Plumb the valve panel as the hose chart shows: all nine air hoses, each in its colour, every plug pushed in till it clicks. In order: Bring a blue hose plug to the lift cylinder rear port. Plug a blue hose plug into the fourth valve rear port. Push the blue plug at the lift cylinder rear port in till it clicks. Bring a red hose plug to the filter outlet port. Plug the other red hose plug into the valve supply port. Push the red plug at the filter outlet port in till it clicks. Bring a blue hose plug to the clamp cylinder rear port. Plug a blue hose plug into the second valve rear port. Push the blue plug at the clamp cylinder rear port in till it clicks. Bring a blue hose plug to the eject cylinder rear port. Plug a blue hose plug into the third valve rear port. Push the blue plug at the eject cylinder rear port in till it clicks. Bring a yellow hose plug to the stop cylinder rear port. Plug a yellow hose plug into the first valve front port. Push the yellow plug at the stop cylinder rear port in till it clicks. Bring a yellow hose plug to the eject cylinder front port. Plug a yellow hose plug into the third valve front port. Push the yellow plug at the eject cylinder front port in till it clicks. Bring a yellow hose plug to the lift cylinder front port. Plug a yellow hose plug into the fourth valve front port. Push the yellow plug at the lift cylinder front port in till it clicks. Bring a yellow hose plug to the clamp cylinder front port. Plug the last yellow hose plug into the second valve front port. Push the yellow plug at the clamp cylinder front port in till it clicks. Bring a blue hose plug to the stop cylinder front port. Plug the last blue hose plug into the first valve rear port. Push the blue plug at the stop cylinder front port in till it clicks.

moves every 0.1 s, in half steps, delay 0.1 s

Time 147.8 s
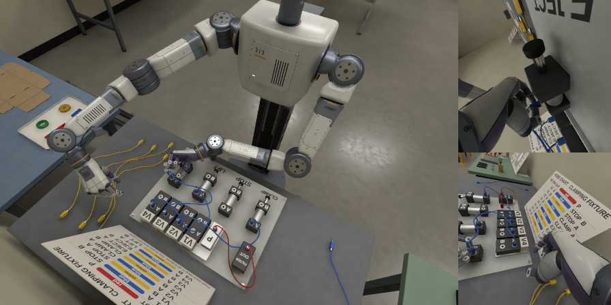C555 R412687342531594515543500410021t515522624i515572625m506543574r490540566l479539560e430635421 L449708364453525416587499451003t517466607i518443608m506455563r490457556l478458551e570686367

Lt503479487i505520484
Lt504477485i505522482
L500506498
L500500498
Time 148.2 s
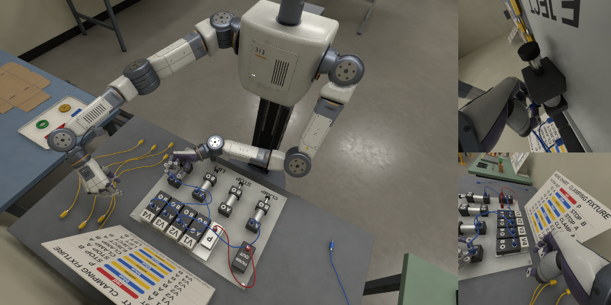C555 R412687343531594515543500410021t515522624i515572625m506543574r490540566l479539560e430635421 L449709364452525416587499451003t516466606i518443608m506455563r490457556l478458551e570686368

L500500500500500498500
R500500500 L500500500
Lt504480487i505520484
Lt503480488i504520485
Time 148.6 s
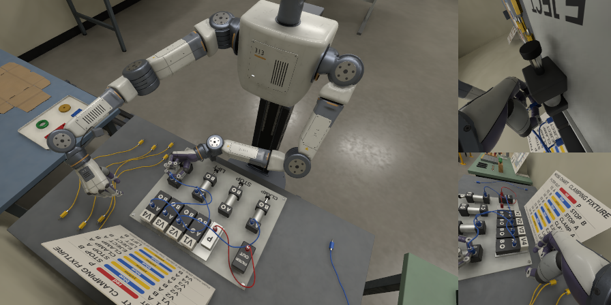C555 R411687342531594515543500410021t515522624i515572625m506543574r490540566l479539560e430635421 L448709364453526416587498451002t517466607i519443608m506455563r490457556l478458551e570686368

Lt503484491i504517488m500500499r500500499l500500499
Lt502489495i503512493
L500498500t501496498i501505497
Lt500501500i500499500m500500501r500500501l500500501
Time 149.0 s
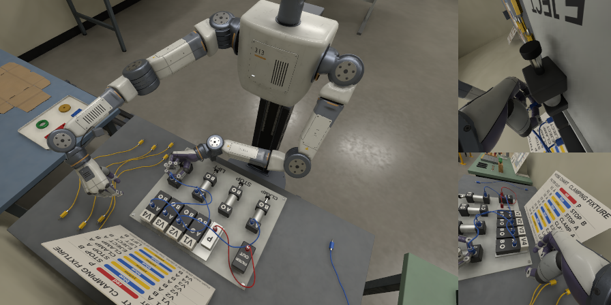C555 R412687342531594515543500410021t515522624i515572625m506543574r490540566l479539560e430635421 L449709364453526416587498451003t517466607i518443608m506455562r490457555l478458550e570686367

L500496500t500503500i500497500r500500501
Lt500505501i500495500
L503498505t499510500i498489500m500501505r500501502l501502503
L506496510t500506500i499491500m500502507r500502506l500501503
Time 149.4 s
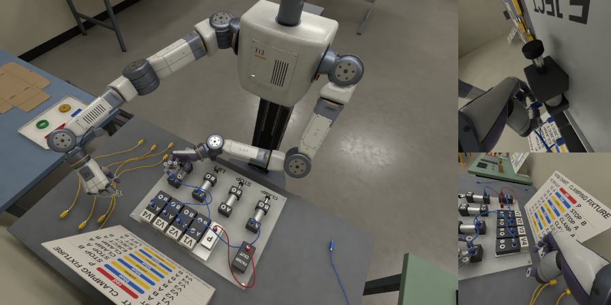C555 R411687342531594515543500410021t515522624i515572625m506543574r490540566l479539560e430635421 L449708364453526416587498451009t517471607i518438608m506455563r490457556l478458551e570686367

R507500504 L511494521t500503499m500502508r500501504l501501504
R516500510500498500500 L517490529m500500506r500503504
R530502520e474510555 L528484530502502500500r500502504l501502504e518502494
R545502528500498500500 L535476523502506500500m500499502
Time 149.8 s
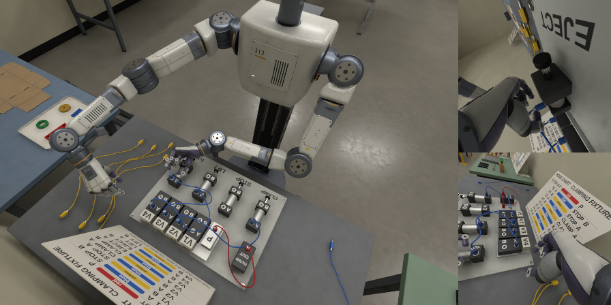C555 R414687344531594515544500410021t515522624i515572625m506543574r490540566l479539560e428636424 L451707369452526416587498450017t517476606i517431608m506457572r490460562l478460556e572687368

R560504538500498500500 L547466504504510499500l500501503
R572504543500496500500 L553458485506514500500m500500501r500499502
R577504544 L561448462510518501500
R577506544500496498500 L569442447512522501500
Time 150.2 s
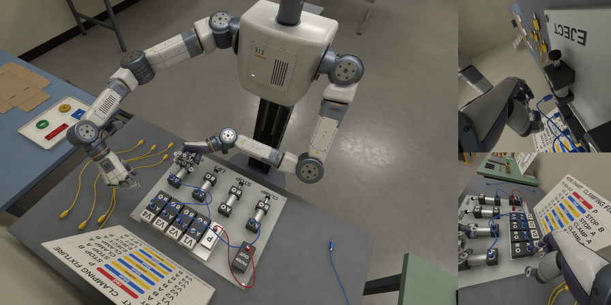C555 R426688351530594516546501411021t515522624i515572625m506543574r490540566l479539560e422639439 L461700369446529421582500443017t517476606i517431608m506456574r490460565l478461559e580685361

R570512541 L571440442513522499500
R559520536e493506546 L569442441513522499500
R546532528500498498500e496506532 L564446444515518498500
R532542521 L558454451519512499500
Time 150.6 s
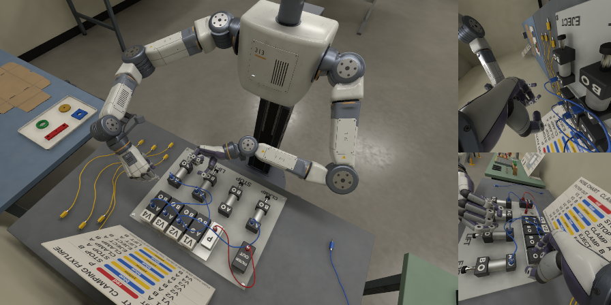C555 R440691359530594516547500412021t515522624i515572625m506543574r490540566l479539560e420641451 L475688358435535433573506432017t517476606i517431608m506456574r490460566l478461559e597672344

R526548513 L548464458524502496500
R520550511 L537476466528492495500
R518544509 L529484474531486493500
R518536511 L524490477531482491500
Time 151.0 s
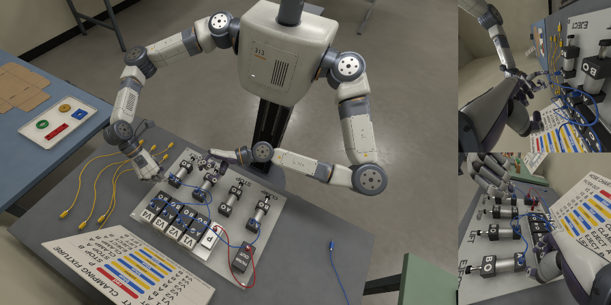C555 R445701362530594517548500412021t515522624i515572625m506543574r490540566l479539560e420644454 L484682350436548440573516434017t517476606i517431608m506456574r490460566l478461559e609659336

R520524511 L522490477533480492500e513478491
R518518511 L524492477533478492500
R515512508 L524490477533480492500
R509508506 L524492477533480492500
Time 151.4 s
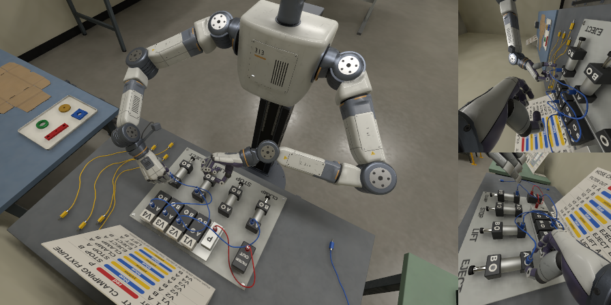C555 R449706364530594517548500412021t515522624i515572625m506543574r490540566l479539560e421647456 L490681346447565445583525449017t517476606i517431608m506456574r490460566l478461559e613654334

R503504503 L522492477533480492500
L522492477533478492500
L525492475533478492500
L524494477533480492500
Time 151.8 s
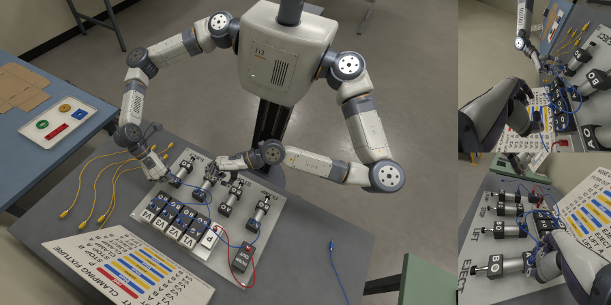C555 R449707365530594517548500412021t515522624i515572625m506543574r490540566l479539560e421647457 L495679342458579456590530469017t517476606i517431608m506456574r490460566l478461559e616651333

L524492477533480492500
L523492475533480492500
L523492475533480492500
L525494475534480490500
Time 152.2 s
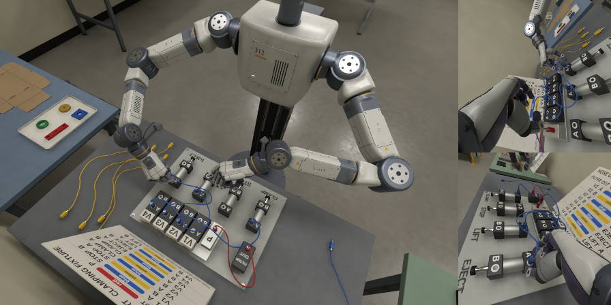C555 R449707365530594517548500412021t515522624i515572625m506543574r490540566l479539560e421647457 L500678337468590471595530489017t517476606i517431608m506456574r490460566l478461559e619647332

L525494475533480492500
L525494475533480492500e516476496
L525496475533480492500
L525494475533480492500
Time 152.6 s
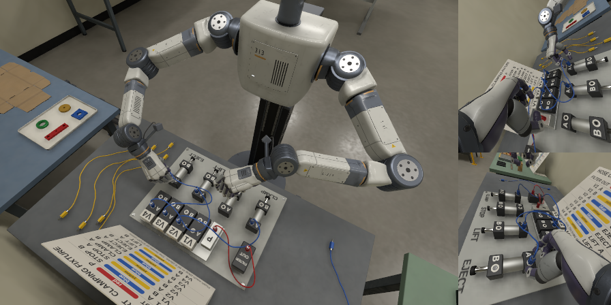C555 R449707365530594517548500412021t515522624i515572625m506543574r490540566l479539560e421647457 L505678334476596487597525506017t517476606i517431608m506456574r490460566l478461559e622643332

L525496473535480492500
L525494473533480492500
L525494475533480492500
L525496475534480490500
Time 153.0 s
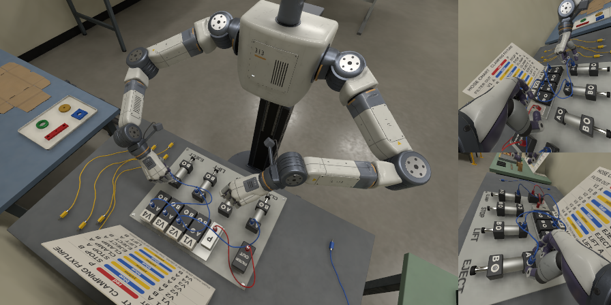C555 R449706365530594517548500412021t515522624i515572625m506543574r490540566l479539560e421647457 L511676329482598510595515527017t517476606i517431608m506456574r490460566l478461559e625640332

L522498479531482491500
L519498480524484494500
L516498486517488496500
L511498490513494497500
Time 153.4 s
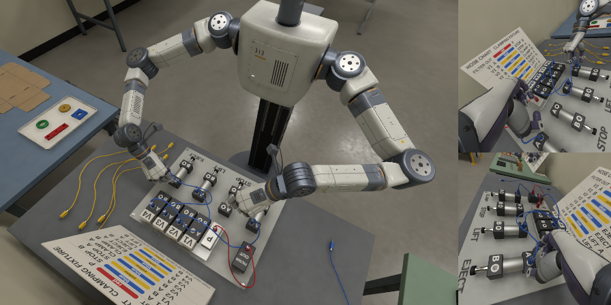C555 R449707365530594517548500412021t515522624i515572625m506543574r490540566l479539560e421647457 L516676325485595527591503541017t517476606i517431608m506456574r490460566l478461559e627638332

L505500495507498498500
L500500498
hold
hold
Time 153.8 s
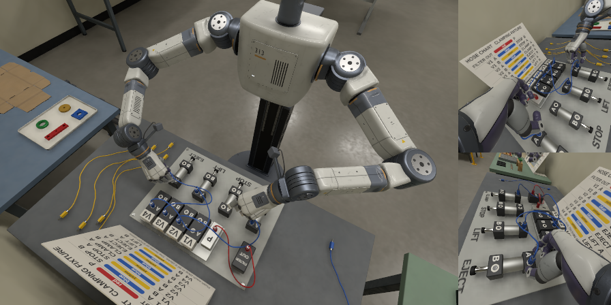C555 R449707365530594517548500412021t515522624i515572625m506543574r490540566l479539560e421647457 L517676325485594531591500542017t517476606i517431608m506456574r490460566l478461559e627638332

hold
Rt500505500i500495500
R500502500
Ri500495500
Rt500504500i500495500
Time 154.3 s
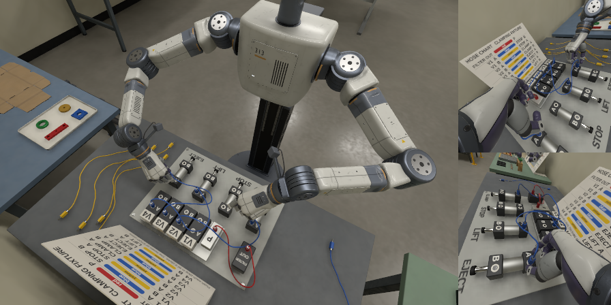C555 R449707365530594517548500412015t515526624i515568625m506543574r490540566l479539560e421647457 L517676325486594531591500542017t517476606i517431608m506456574r490460566l478461559e627638332

Rt500504500i500495500
Rt500504500i500495500
Rt500504500i501495500
Rt500504500i501494500
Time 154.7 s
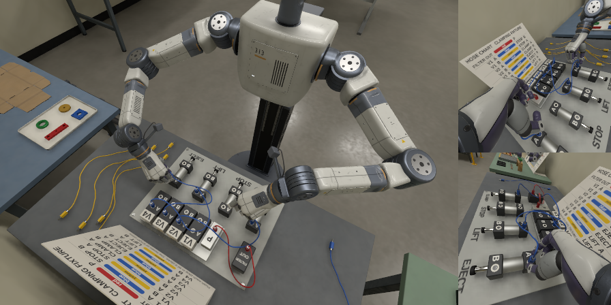C555 R449707365530594517548500412008t515530624i515562626m506544574r490540566l479539560e421647457 L517676325486594531591500542017t517476606i517431608m506456574r490460566l478461559e627638332

Rt500504500i501494500
Rt500505500i500496500
Rt501512497i502488496m500500499r500500499l500500499
R500502500t502524491i504476490m500500497r500500497l501500497
